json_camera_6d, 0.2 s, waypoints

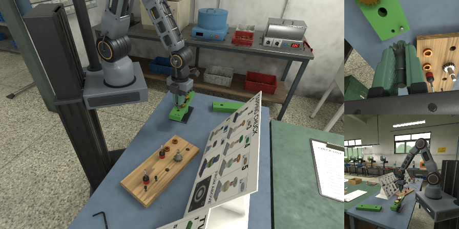R 29 -62 844, -1 78 62, 82 36 -44, 13. Base. Camera 645, 1 -78 -63
{"arm": {"position": [0.029, -0.062, 0.844], "rotation": [0.566, -0.508, 0.649, 0.824, 0.362, -0.435], "gripper": 0.013}, "base": [0.000, 0.000, 0.000]}

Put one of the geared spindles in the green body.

{"arm": {"position": [0.029, -0.069, 0.878], "rotation": [0.430, -0.565, 0.704, 0.903, 0.280, -0.327], "gripper": 0.000}, "base": [0.000, 0.000, 0.000]}
